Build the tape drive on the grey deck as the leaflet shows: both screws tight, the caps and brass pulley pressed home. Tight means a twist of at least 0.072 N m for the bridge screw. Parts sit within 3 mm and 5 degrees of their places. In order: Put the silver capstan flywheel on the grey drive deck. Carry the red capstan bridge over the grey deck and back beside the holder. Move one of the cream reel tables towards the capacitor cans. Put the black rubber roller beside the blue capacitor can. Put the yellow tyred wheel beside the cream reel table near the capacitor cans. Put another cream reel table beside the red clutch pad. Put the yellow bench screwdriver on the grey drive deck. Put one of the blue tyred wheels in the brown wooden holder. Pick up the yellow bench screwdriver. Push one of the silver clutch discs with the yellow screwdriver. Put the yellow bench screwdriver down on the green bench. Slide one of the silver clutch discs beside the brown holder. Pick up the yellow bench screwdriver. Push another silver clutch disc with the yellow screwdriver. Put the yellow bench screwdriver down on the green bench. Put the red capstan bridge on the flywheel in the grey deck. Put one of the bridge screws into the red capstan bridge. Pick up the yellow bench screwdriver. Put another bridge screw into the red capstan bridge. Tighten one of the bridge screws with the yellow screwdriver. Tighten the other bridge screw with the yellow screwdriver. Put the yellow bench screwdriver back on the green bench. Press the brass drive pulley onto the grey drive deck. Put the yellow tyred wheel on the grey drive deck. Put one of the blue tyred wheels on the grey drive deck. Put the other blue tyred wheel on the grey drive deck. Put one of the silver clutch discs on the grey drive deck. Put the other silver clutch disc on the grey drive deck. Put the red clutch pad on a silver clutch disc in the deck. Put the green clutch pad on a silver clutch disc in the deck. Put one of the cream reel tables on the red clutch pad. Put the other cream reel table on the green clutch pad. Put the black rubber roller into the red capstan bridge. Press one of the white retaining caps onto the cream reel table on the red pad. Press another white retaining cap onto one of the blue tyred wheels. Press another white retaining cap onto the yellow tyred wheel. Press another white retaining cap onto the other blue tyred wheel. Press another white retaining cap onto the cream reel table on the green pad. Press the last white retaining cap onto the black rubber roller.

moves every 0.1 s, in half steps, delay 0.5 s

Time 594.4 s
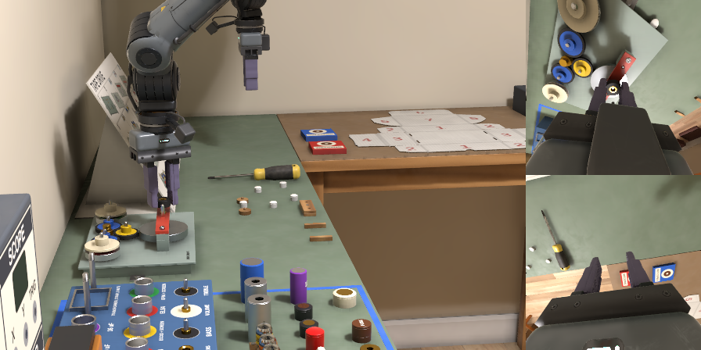C515 R491589758500600500491500600046e481485828 L455614608500600500591500542026e507498580

L500504500
L500504500
L500504500
L500504500
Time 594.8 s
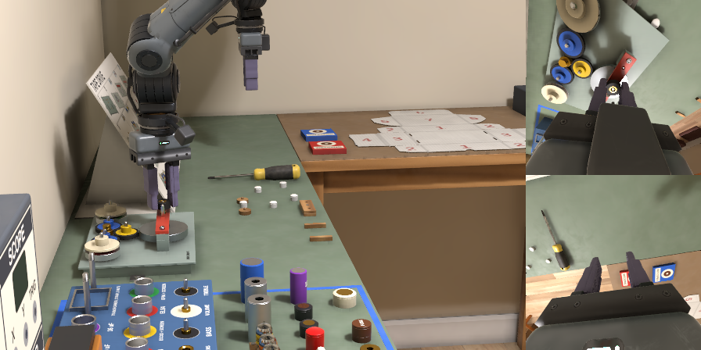C515 R491589758500600500491500600046e481485828 L455615608500600500591500542026e507498580

L500504500
L500504500
L500504500
L500504500
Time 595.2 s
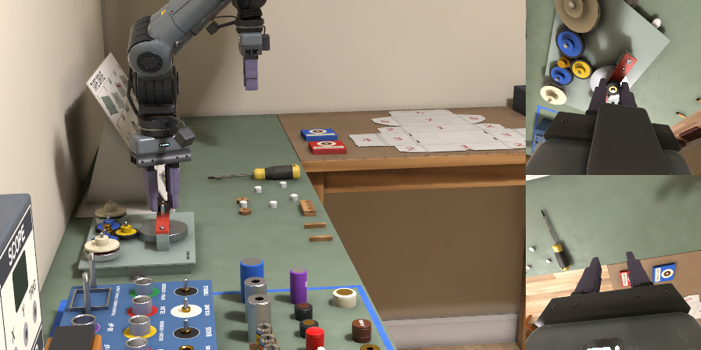C515 R491589758500600500491500600046e481485828 L455616608500600500591500542026e507499581

L500504500499500498500
L500506500
hold
L502506499498500501500
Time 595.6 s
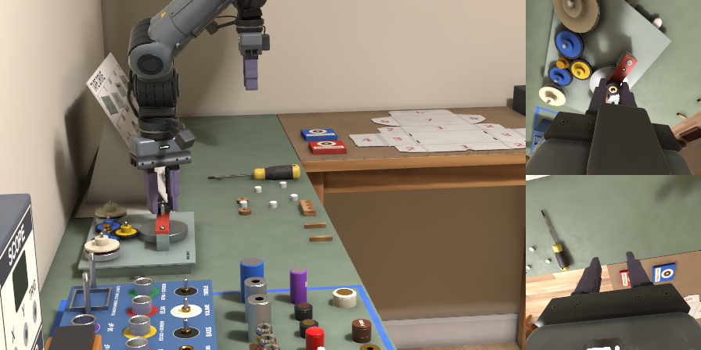C515 R491589758500600500491500600046e481485828 L455617608500600500591500542026e507499581

L502504499
hold
hold
L500500500
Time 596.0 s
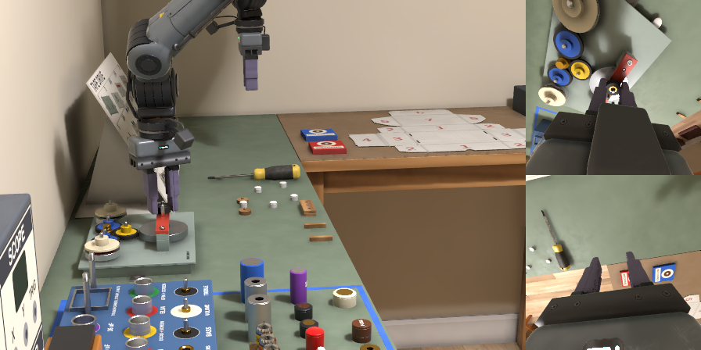C515 R491590758500600500491500600046e481485828 L455617608501600500591499542026e506499582

hold
hold
hold
hold
L500500500500500500510
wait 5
L501496502
L501480508500502500500
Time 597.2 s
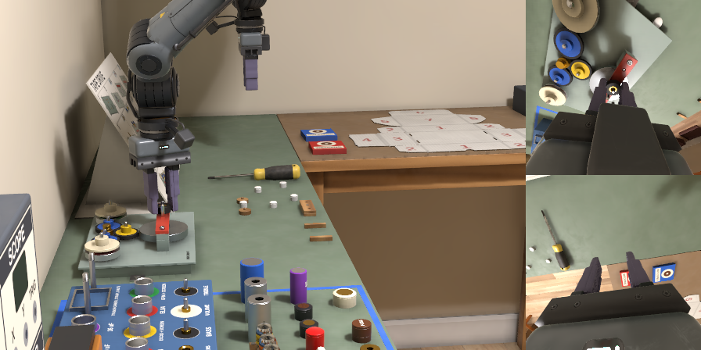C515 R491589758500600500491500600046e481485828 L455617608501600499591500542026e506499582

L501466521500506500491
L502476551500516500500
L502494580501526502500
L504504595503528501500
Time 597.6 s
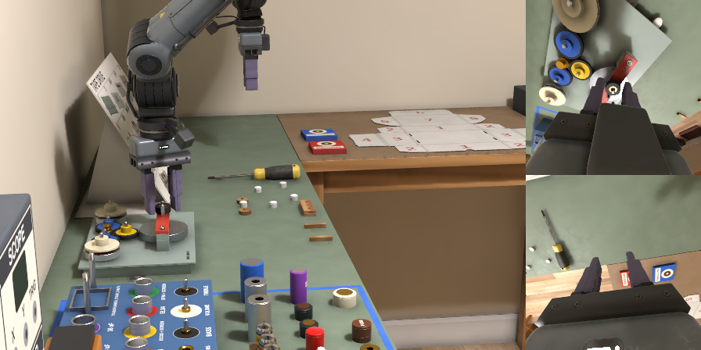C515 R491589758500600500491500600046e481485828 L455616608501600499591500542036e506499582

L505506592502528499500
L503510582500526500500
L503518570500522500500
L504530545500514500500
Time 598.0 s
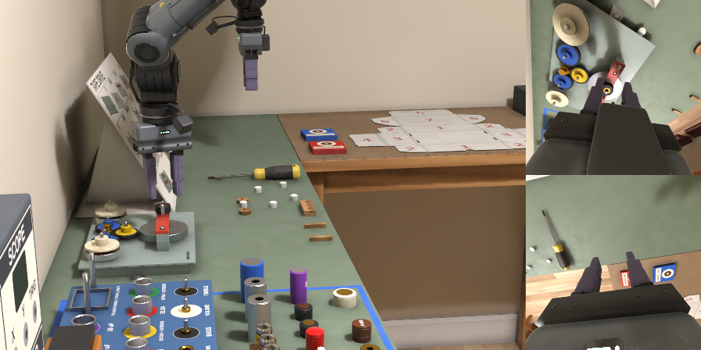C515 R491590758500600500491500600046e481485828 L455611616500600499594500534035e506498581

L502536523501506502500
L501530508
L501520502
hold
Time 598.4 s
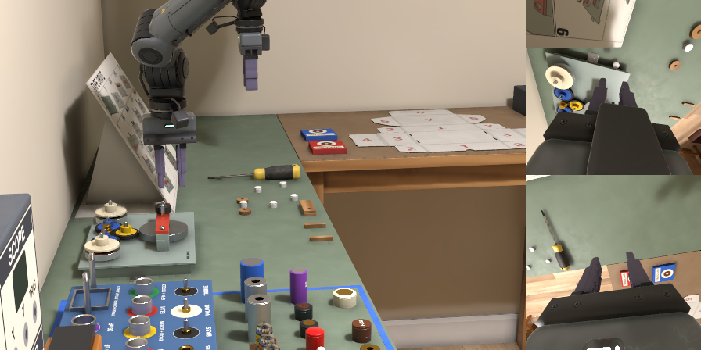C515 R491589758500600500491500600046e481485828 L456614637500600500599500512027e502505590

L502504499
hold
hold
hold
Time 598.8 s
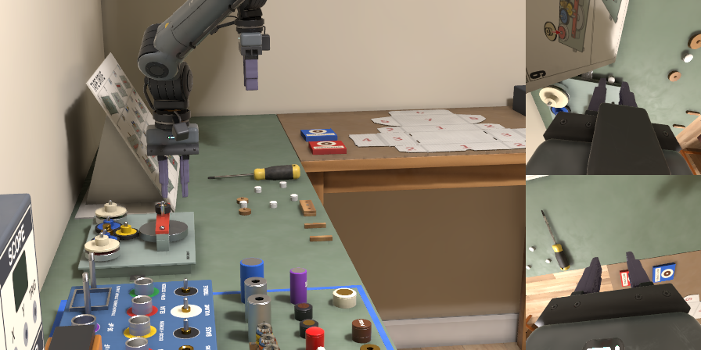C515 R491589758500600500491500600046e481485828 L456621640499600500600501509027e501508594

L497520499500502504500
L495540498499502509500
L497542499
L497534499500500504500
L497522497
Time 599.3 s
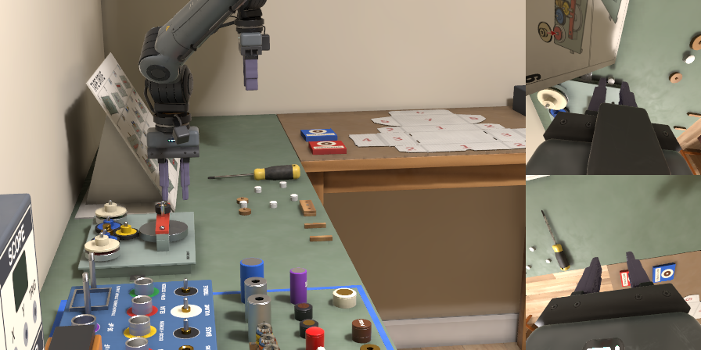C515 R491589758500600500491500600046e481485828 L457621640499600500600501509027e501508594

L500514500
hold
L500502500
L501502497500500500473
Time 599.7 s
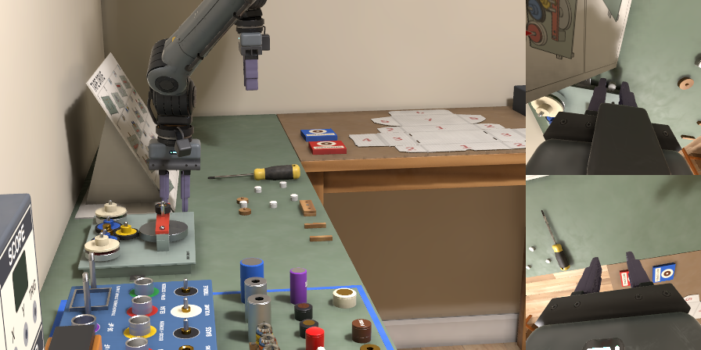C515 R491589758500600500491500600046e481485828 L456629640495600500600505508027e501511598

hold
hold
hold
hold
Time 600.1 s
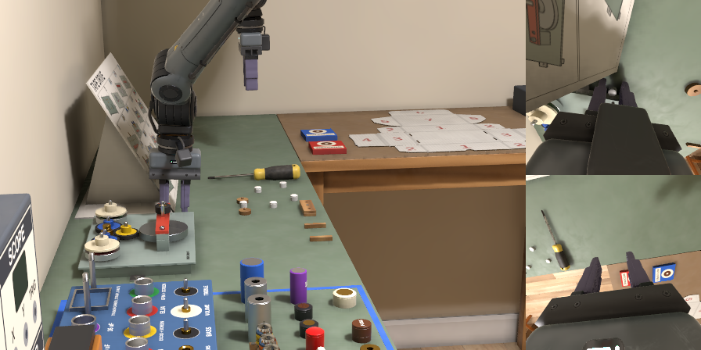C515 R491589758500600500491500600046e481485828 L456631640494600500599506508027e501511599

hold
hold
hold
L504498505
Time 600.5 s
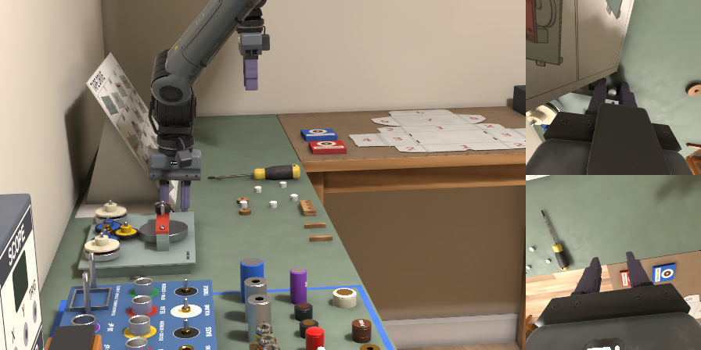C515 R491589758500600500491500600046e481485828 L456632640494600500600506508026e501511599

L507492508
L506470504
L500446496
L492430478
L482428458501500497500
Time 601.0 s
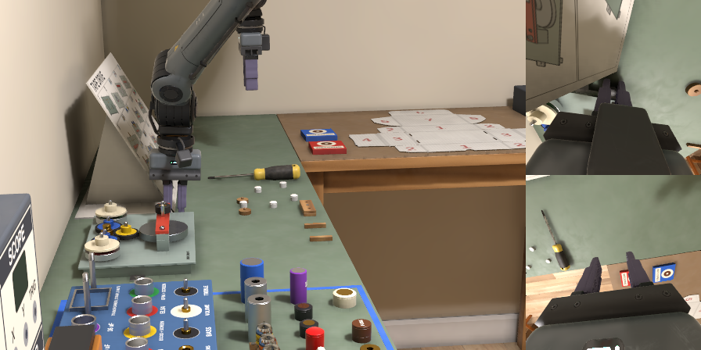C515 R491589758500600500491500600046e481485828 L456632640494600500600506508014e501511599

L473448433
L466472416500500496500e487466466
L464486409e482470475
L461490408
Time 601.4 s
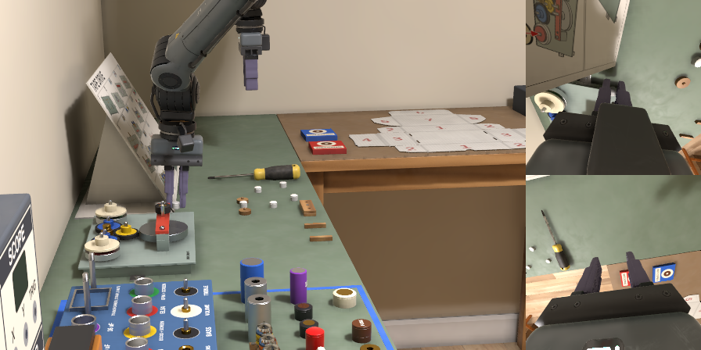C515 R491589758500600500491500600046e481485828 L457623640494600500599506508014e503509594

L464492409499500498500
L463492407
L462490410501500497500
L464492409
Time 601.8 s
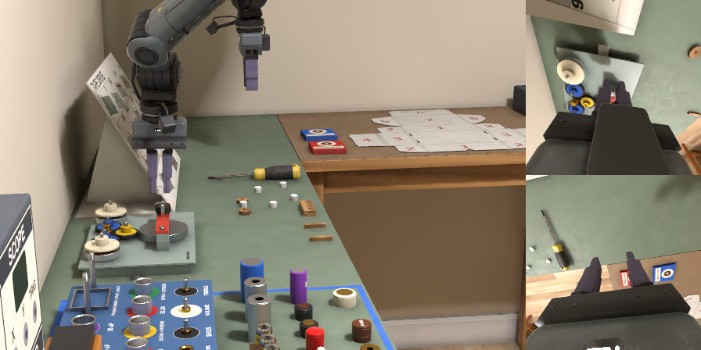C515 R491590758500600500491500600046e481485828 L450613624496600500600504508014e502501585

L465492413499500498500
L468494420
L475508439499500498500
L484522459
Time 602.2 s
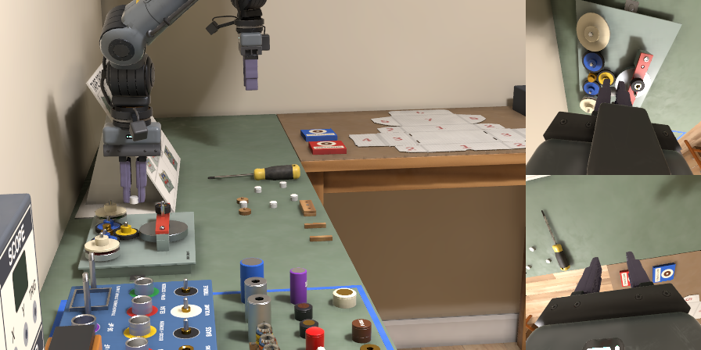C515 R491589758500600500491500600046e481485828 L441611601498600500600502508014e498495581

L492522479
L497516493
L497510499
hold
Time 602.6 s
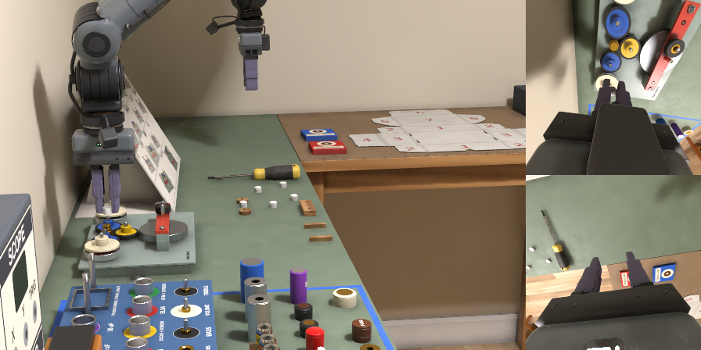C515 R491589758500600500491500600046e481485828 L434610585499600500600501508014e493493582

L501502502
hold
hold
hold
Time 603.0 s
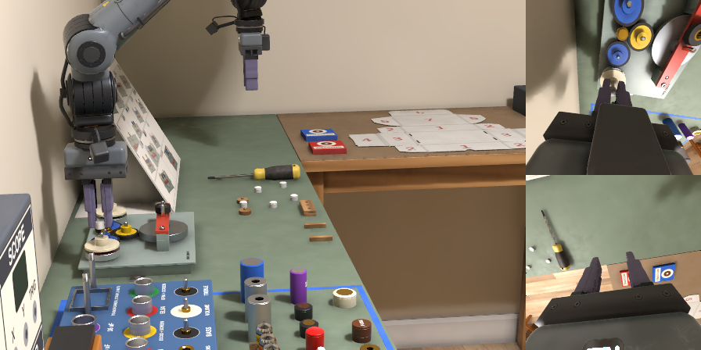C515 R491589758500600500491500600046e481485828 L432614581500600500600500508014e488495587

hold
hold
L503502501
L503504501
L503508501
